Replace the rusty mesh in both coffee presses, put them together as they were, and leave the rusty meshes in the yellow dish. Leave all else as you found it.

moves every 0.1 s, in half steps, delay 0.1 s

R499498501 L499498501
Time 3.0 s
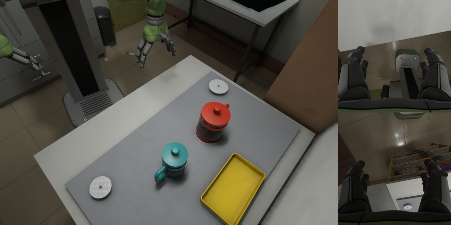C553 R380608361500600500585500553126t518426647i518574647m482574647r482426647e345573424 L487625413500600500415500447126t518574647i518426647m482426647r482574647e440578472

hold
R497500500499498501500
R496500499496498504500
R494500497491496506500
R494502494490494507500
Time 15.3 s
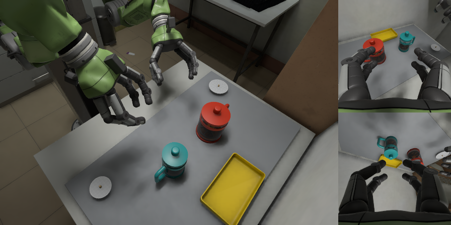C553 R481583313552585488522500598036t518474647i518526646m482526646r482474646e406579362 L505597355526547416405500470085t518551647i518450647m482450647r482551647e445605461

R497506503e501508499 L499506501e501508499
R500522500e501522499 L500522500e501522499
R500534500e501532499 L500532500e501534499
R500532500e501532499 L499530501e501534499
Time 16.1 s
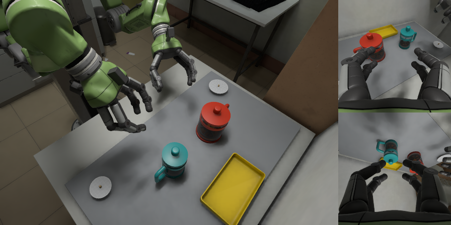C553 R481590313552585488522500598036t518474647i518526646m482526646r482474646e406586362 L505604355527547416405500470085t518551647i518450647m482450647r482551647e445612461

hold
hold
R510506496 L499508490497502500500
R526516489 L498518477496504499500
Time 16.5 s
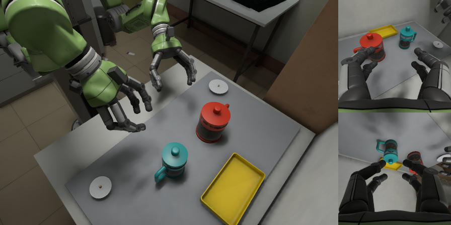C553 R481590314552585488522500598036t518474647i518526646m482526646r482474646e406586362 L504604355527547416405500470085t518551647i518450647m482450647r482551647e445612461

R546530478 L495532460493506498500
R561540471 L494542445489506497500
R568544470 L496552435487508496500
R566542470 L493554432486510497500
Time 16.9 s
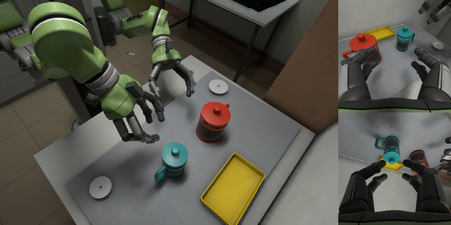C553 R492597308551585489522499598036t518474647i518526646m482526646r482474646e414588357 L503612345523541412403500475085t518551647i518450647m482450647r482551647e448616457

R550532477 L493552432486510497500
R533520488 L491550433485508495500
R514508495 L491550436486508497500
L493546440487508498500
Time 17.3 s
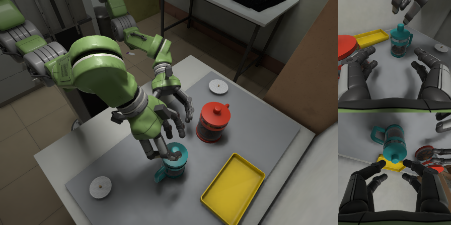C553 R502604303551585489522499598036t518474647i518526646m482526646r482474646e418587355 L502622331518532407402500481085t518551647i518450647m482450647r482551647e450619453

L495536455490506498500
L496524470493504498500
L499510487
L499502499
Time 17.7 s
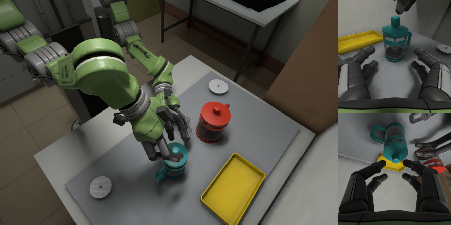C553 R503604303552585488522500598036t518474647i518526646m482526646r482474646e419588355 L501630320514525404401500485085t518551647i518450647m482450647r482551647e453622447

hold
hold
R506504503t500501500i500499500m500499500r500501500 L500502492t500497500i500501500m500501500r500499500
R513510502t500509498i500488497m500488497r500512497 L505508479t500491500i500509500m500509500r500491500
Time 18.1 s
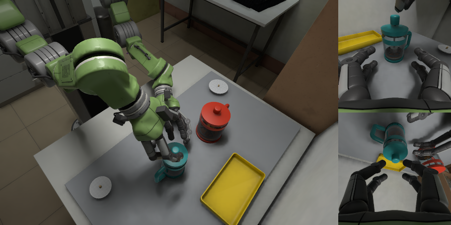C553 R503604303552585488522500598036t518474647i518526646m482526646r482474646e419588355 L501630320514525404401500485085t518551647i518450647m482450647r482551647e454622446

R517518500t500502500i500498500m500498500r500502500 L506512466t500498500i500501500m500501500r500499500
R516522499t500507498i500490498m500490498r500510498 L506512461t500495500i500507500m500507500r500493500
R511520500t500497501i500504502m500504502r500496502 L506508458t500503500i500498500m500498500r500502500
R507514502t500498501 L505502459
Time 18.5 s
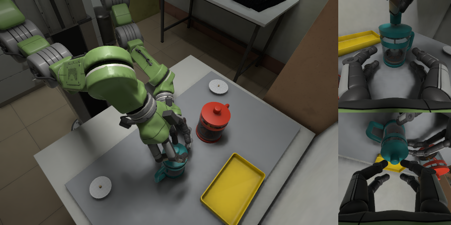C553 R507608303552585489522500598023t518480645i518519645m482519645r482481645e420589354 L503633311514525404401500486074t518545647i518455647m482455647r482545647e457621438

R501508501 L503498466
Rm500502500r500498500 L502498476
R497498503i500501500 L500498489
L499498499
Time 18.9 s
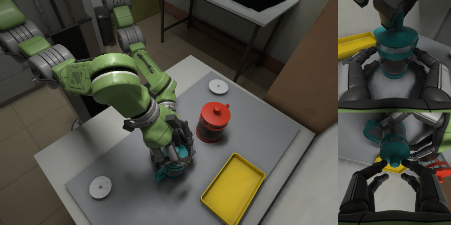C553 R507610302552585488522500598030t518477647i518523647m482523647r482477647e421589355 L504633305514524404401500486079t518548647i518453647m482453647r482547647e459619433

L499496501499502499500
hold
L500498503500500500500
hold
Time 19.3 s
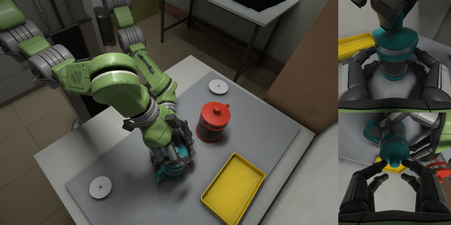C553 R507610303552585488522500598031t518477647i518524647m482523646r482477646e420589355 L504633304513524404401500486079t518548647i518453647m482453647r482548647e459619433

hold
Rt500503500i500497500m500498500r500502500 Lt500497500i500502500m500502500r500498500
Rt500505500i500494500m500495500r500505500 Lt500495500i500507500m500507500r500493500
Rt500505500 L499498501t500495500i500510500m500510500r500490500
Rt500505500i500494500m500495500r500505500 Lt500496500i500504500m500504500r500496500
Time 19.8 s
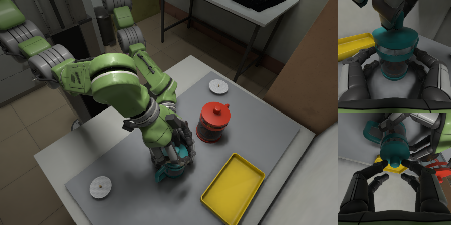C553 R507610303552585488522500598024t518480647i518520647m482520646r482480646e420589355 L504633304513524404401500486072t518544647i518456647m482456647r482544647e459619433

Rt500505500i500494500m500495500r500505500 Lt500496500i500504500m500504500r500496500
Rt500503500i500499500m500495500r500505500 Lt500496500i500500499m500499500r500500499
Rt500500499m500495500r500505500 Lt500494499i500511498m500511498r500489498
Rt500500499m500495500r500505500 Lt500480496i500532492m500532492r500468492
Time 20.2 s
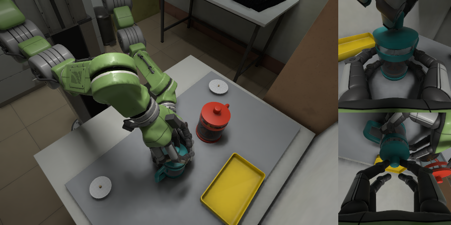C553 R507610303552585488522500598019t518483647i518518648m482515647r482484647e420589355 L504633304513524404401500486066t518541647i518459647m482459647r482541647e459619433

Ri500499499m500495500r500505500 Lt500467490i500549482m500549481r500452482
Rm500495500r500505500 Lm500548482
Rm500495500r500505500 Lt500473493i500540487m500540487r500459487
Rm500495500r500505500 Lt500479496i500532492m500533492r500467492
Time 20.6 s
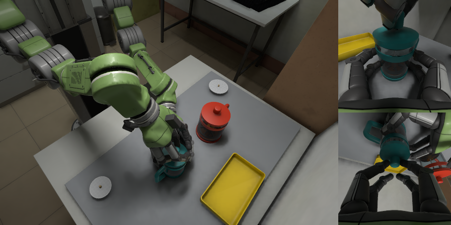C553 R507610303552585489522500598020t518483647i518519647m482510647r482490647e420589355 L504633304513524404401500486060t518539646i518462646m482461646r482539646e459619433

Rt500506498i500491497m500492497r500508497 Lt500483497i500526494m500527494r500473494
Rt500519492i500472487m500475485r500525485 Lt500486498i500523496m500523496r500476496
Rt500530483i500457473m500462470r500538470 Lt500487498i500521496m500521496r500478496
Rt500533480i500454468m500459465r500541465 Li500520497m500521497r500479497
Ri500454468m500459466r500541466 Li500520496r500478496
Lt500486498i500521496m500522496r500477496
